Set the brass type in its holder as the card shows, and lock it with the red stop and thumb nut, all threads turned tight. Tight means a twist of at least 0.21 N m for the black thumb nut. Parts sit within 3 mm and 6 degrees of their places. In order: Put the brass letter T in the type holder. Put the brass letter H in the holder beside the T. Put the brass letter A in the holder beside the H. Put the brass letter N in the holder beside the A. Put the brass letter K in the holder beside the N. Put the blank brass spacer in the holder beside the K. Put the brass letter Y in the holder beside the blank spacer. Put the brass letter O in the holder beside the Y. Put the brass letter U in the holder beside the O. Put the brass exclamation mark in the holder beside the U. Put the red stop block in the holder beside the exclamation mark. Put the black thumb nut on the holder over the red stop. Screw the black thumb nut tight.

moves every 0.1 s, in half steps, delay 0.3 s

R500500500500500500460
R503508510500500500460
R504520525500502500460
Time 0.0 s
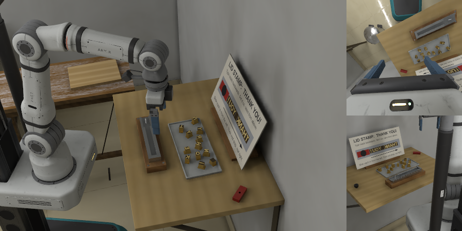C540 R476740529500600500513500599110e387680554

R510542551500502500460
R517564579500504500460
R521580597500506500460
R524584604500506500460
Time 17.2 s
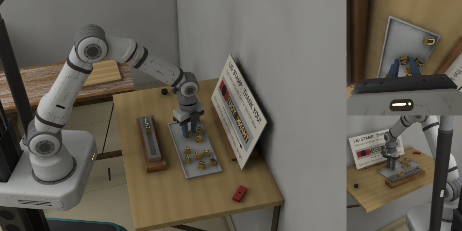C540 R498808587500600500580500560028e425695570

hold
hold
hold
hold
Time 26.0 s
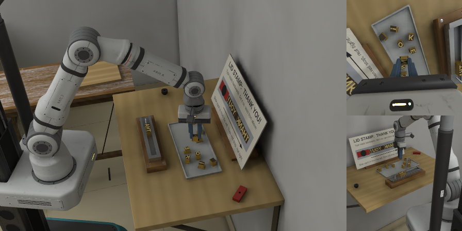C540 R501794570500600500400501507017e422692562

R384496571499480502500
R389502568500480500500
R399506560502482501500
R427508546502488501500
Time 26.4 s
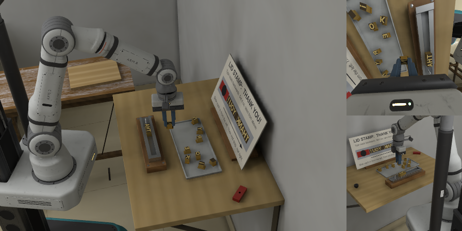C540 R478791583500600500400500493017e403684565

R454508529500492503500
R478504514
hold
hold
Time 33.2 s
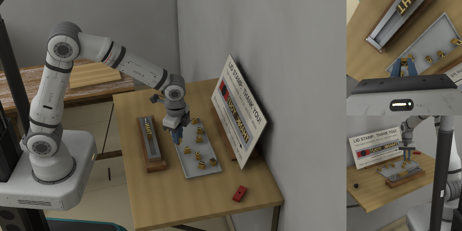C540 R486792565501600500552500586017e406685560

R423508582502566501500
R434512571502556501500
R455512549502540501500
R472510532502524501500
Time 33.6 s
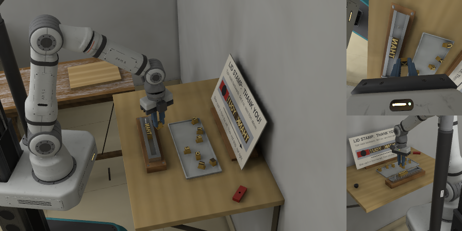C540 R468790584500600499587500549017e393681564

R488506516
R496502505500504500500
hold
hold
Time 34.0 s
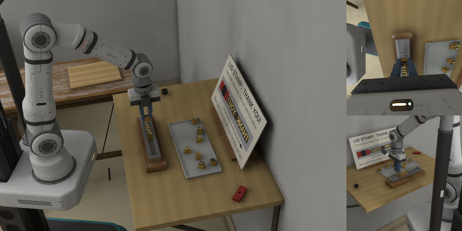C540 R458792594500600500598500521017e388680565

R500512500
R499522502
R499528502
R502524501
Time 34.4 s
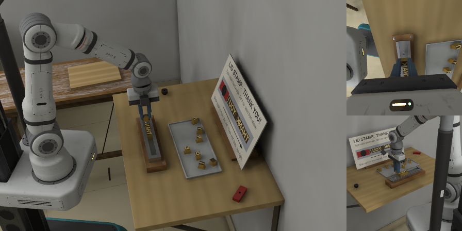C540 R458792595500600500598500519017e388680565

R500522500
R500516500
R500510497
R501504491
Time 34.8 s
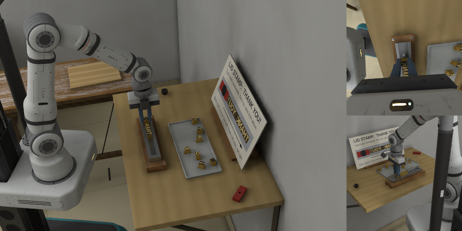C540 R458797595500600500598500519017e391681566

R503502482
R505502476
R504502474
R505500476500500500511
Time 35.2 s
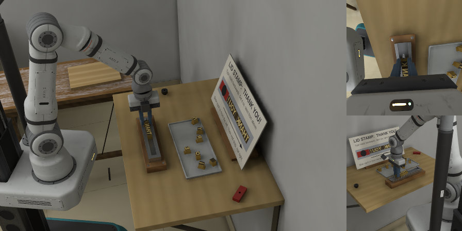C540 R458799595500600500598500519017e392681567

R503500485
hold
hold
R500500500
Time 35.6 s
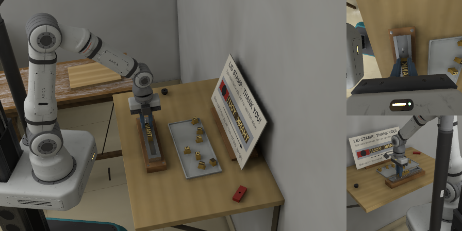C540 R459799590500600500598500519017e392681565

hold
hold
R500482500
R505464496500496500500
R523462482500478500500
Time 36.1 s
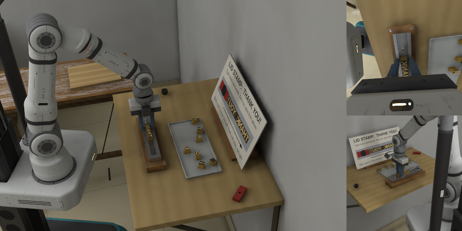C540 R459800589500600500598500519028e392681565

R549476466500454500500
R578490450500430500500
R596498436500412500500
R606504429498402499500
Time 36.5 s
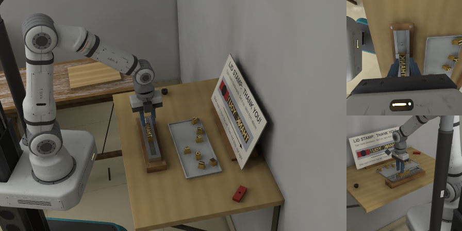C540 R462794587500600500596500529028e390680564

R607510427498400499500
R607514427498398499500
R607516427498398499500
R606520429498400499500
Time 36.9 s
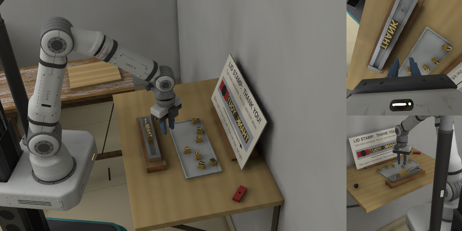C540 R482793575500600501561500579028e402683563

R604524432498404499500
R591528440498414499500
R576526449498428499500
R552522466498450499500
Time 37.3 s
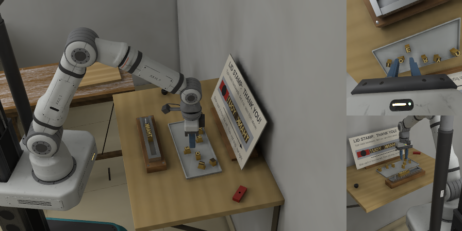C540 R503797560500600501495499600028e420691559

R531516481498470499500
R513510492500486500500
hold
hold
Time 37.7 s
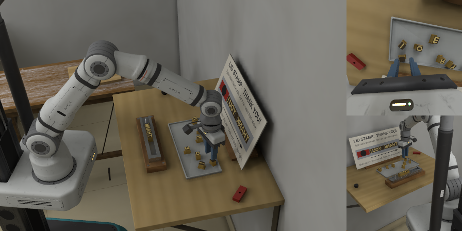C540 R518802551500600500452500587028e434700555

hold
hold
hold
R502512501
R503524502500498500500
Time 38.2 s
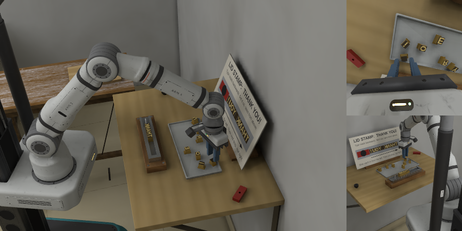C540 R519803550500600500448500586028e436702554

R503528502
R500522500
R498512499
hold
hold
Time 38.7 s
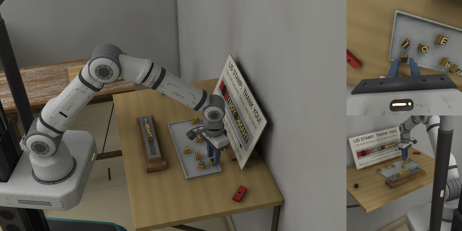C540 R519807551500600500447500585028e438703554

R500498500498500499472
hold
R499498502500500500500
R500500500
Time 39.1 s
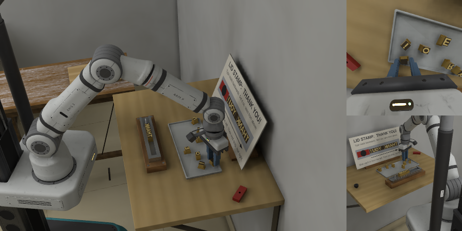C540 R519808551500600500448500585028e438704554

hold
hold
hold
hold
R500480500
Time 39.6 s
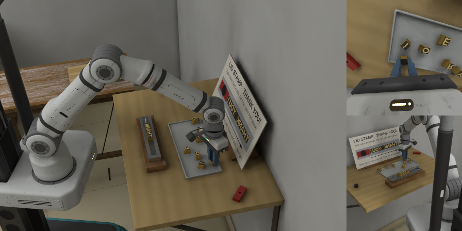C540 R519808551500600500448500585017e438704554

R496458502500498500500
R478438516500488500500
R453436535500474500500
R424444556500458500500
R405460570500446500500
R396474578500440500500
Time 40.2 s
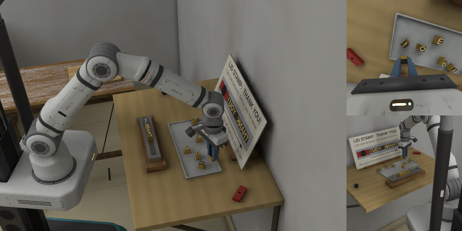C540 R518801552500600500445500583017e435701555

R394482579500440503500
R392488580500440503500
R392492580502438501500
R392496580500438500500
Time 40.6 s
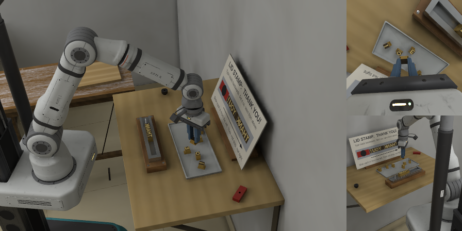C540 R500792565501600500420501560017e418690560

R394500579500440500500
R400504573500444503500
R413506565500450503500
R439506547502462501500
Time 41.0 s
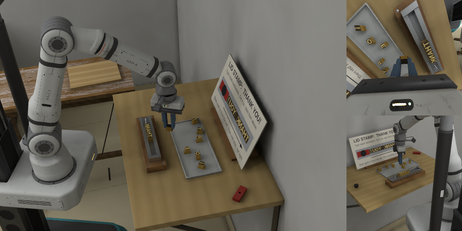C540 R478791581501600500402501520017e400683564

R460506531502476501500
R482504514
hold
R500500500500500500500
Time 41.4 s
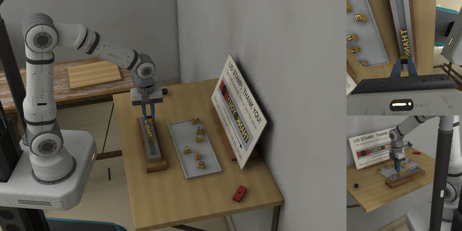C540 R460792593500600500401500485017e389680565

hold
R500502500
R500512500
R500522500
R500526500
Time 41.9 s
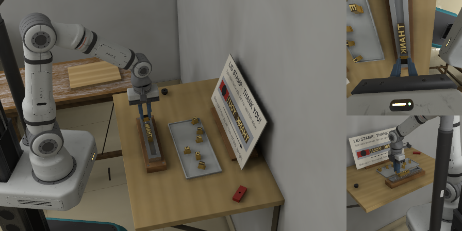C540 R458792595500600500402500481017e388680565

R500526500
R500522500
R500516500
R500508497
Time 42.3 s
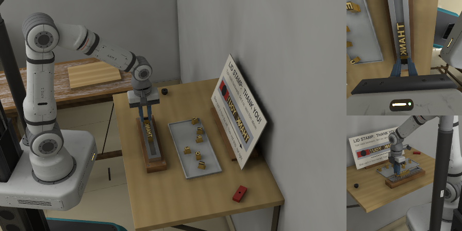C540 R458796595500600500402500481017e390681566

R500504493
R503502482
R504502474
R506502472
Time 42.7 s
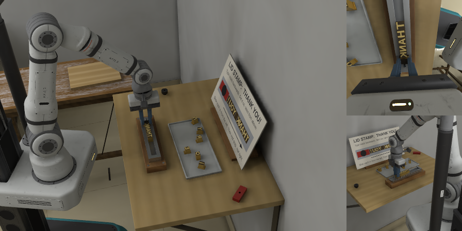C540 R458799595500600500402500481017e392681567

R505502476500500500511
R502502484
hold
hold
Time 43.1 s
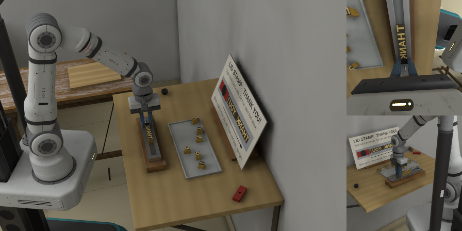C540 R458799591500600500402500481017e392681566

hold
hold
R503482500
R512468501
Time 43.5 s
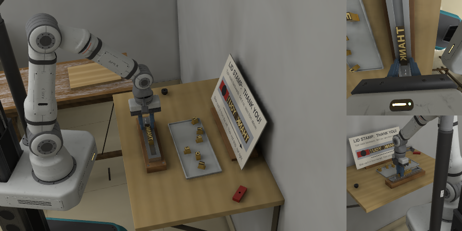C540 R459800589500600500402500481028e392681565

R542466503500506500500
R578478505500510500500
R610492505500514500500
R621504506500516500500
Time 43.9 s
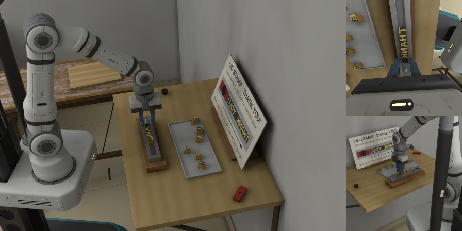C540 R460795589500600500402500481028e391681565

R626516507500516500500
R624524506498516499500
R615530505498514499500
R602532505501514498500
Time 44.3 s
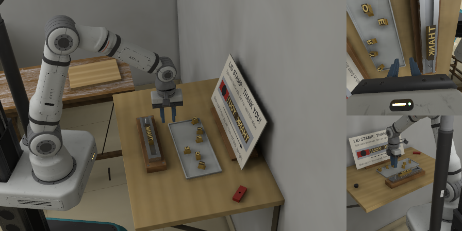C540 R482794591500600500400500491028e405685568

R574530504501510498500
R543524502
R516512502498502499500
hold
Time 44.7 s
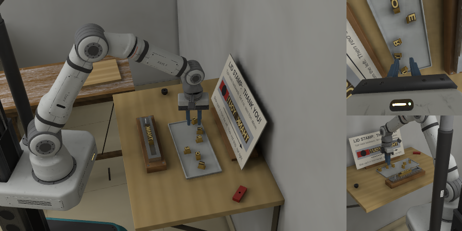C540 R505800592499600500400499501028e425695571

hold
R500500500
R500502500
R497514500
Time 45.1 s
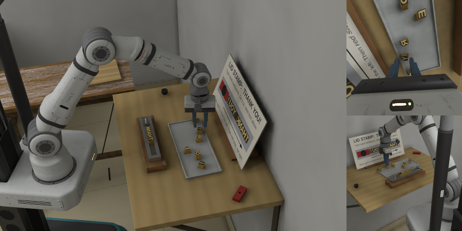C540 R509803592500600500400500503028e430699572

R496524499500502500500
R497528500
R500522500
hold
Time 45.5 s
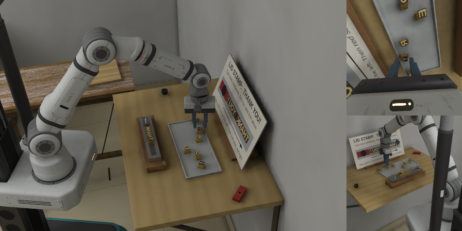C540 R508805592500600500400500503028e431699572

hold
hold
R500500500501500498472
hold
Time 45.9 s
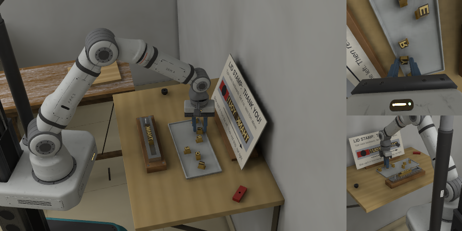C540 R508808592500600500400500504028e432700573

hold
hold
hold
hold
hold
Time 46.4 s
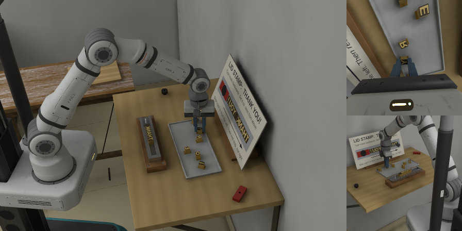C540 R508808592500600500400500504018e432700573

hold
R500480500
R494456501
R469434502500496500500
R440426504500492500500
R406438506499488502500
R381458508499486502500
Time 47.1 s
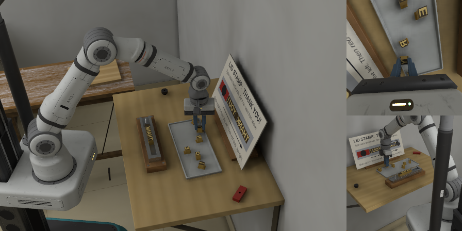C540 R508804592500600500400500504017e430698572

R368476508499482502500
R367486510502482501500
R373496509502482501500
R384504507500484503500
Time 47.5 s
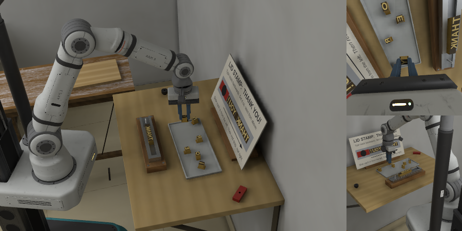C540 R491792593500600500400500496017e413688570

R412508505499488502500
R445508504
R474506501
R493502500502498501500
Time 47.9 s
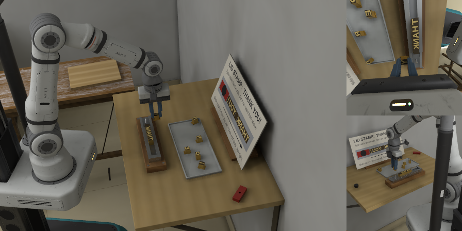C540 R465791595501600500401501484017e393681566

hold
hold
R500512500
R500522500
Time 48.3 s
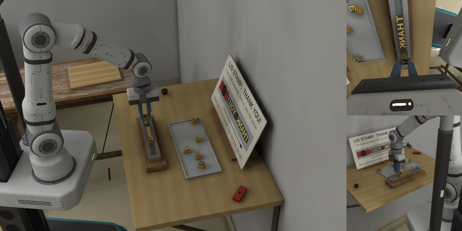C540 R458792595500600500402500481017e388680565

R500528500
R500526500
R500522500
R500516500
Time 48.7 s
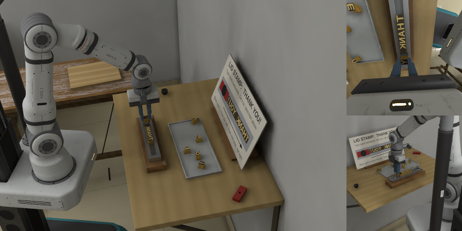C540 R458795595500600500402500481017e389680565

R500508497
R500504493
R503502482
R505502476
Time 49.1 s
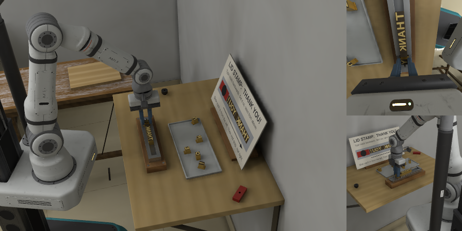C540 R458799595500600500402500481017e392681567

R504502474
R505502476498500499511
R503502482
hold
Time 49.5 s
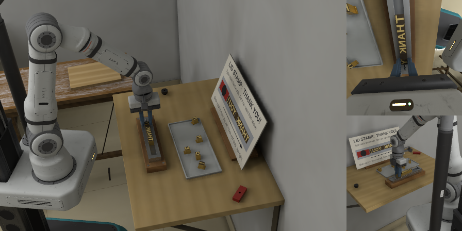C540 R458799592500600501402500480017e392681566

R500502497499500502500
hold
hold
hold
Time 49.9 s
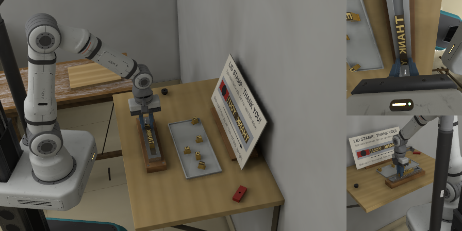C540 R459800589501600500402501480027e392681565

hold
R502480501
R504464498500504500500
R521464485500522500500
R541476471500542500500
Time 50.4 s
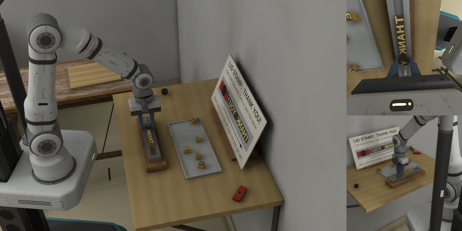C540 R459800589500600500402500480028e392681565

R571490453500570500500
R589500439500590500500
R600510430500602500500
R604516428500604500500
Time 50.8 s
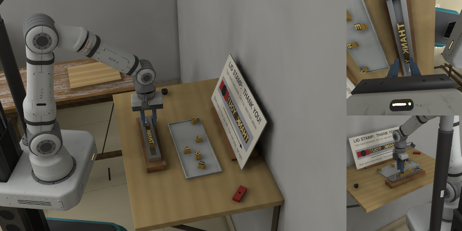C540 R463793586500600500400500495028e391681564

R603520429498604499500
R599526431498602499500
R585530441500588497500
R570530452500572497500
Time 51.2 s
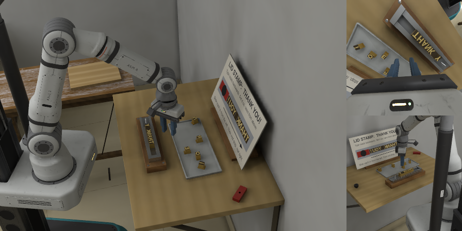C540 R483795573499600500419499559028e406685562

R546524467498548499500
R529518481500528500500
R511510491500512500500
hold
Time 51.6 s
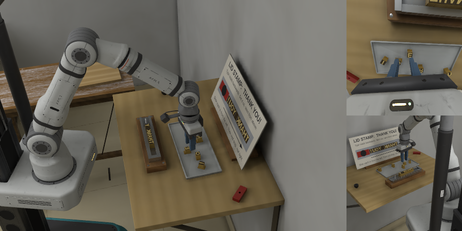C540 R501800561500600500470500595028e422692559

hold
hold
hold
R502514501
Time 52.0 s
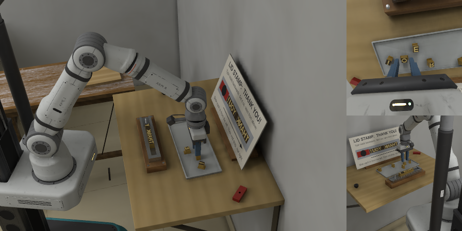C540 R504803558499600500483500598028e426694558

R503526500
R503530500
R501522498
hold
R500502500
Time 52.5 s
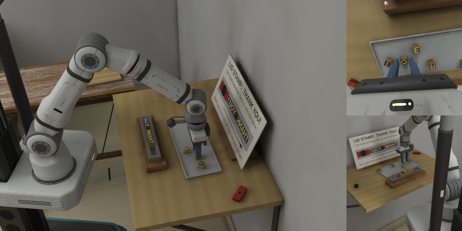C540 R505806558499600500482500598028e427695558

hold
R500500500501500498472
hold
hold
hold
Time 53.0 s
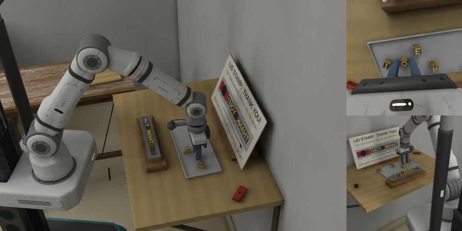C540 R505808558500600500482500598028e429696558

hold
hold
hold
hold
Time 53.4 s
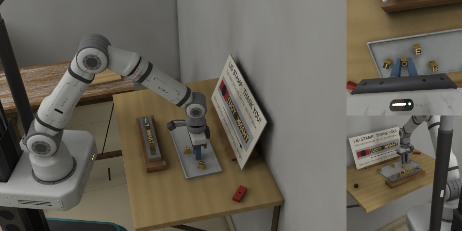C540 R505808558500600500482500598017e429696558

R500478500
R498456503500504500500
R481438516500518500500
R458436534499538502500
R430442556500564500500
R410456570500584500500
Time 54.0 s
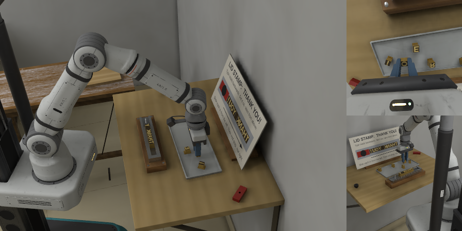C540 R504803559500600500485500599017e427695558

R397472581500596500500
R396484585502600501500
R396492585502600501500
R397498581502598501500
